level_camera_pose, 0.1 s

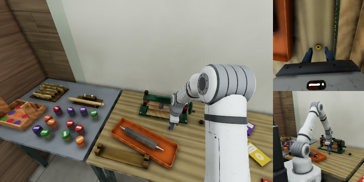R 227 687 491, 0 100 -1, 23 1 97, 41. Camera 728, 0 63 77, 100 0 0
R557672373500600499523501597041

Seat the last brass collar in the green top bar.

R557673373500600499523501597041
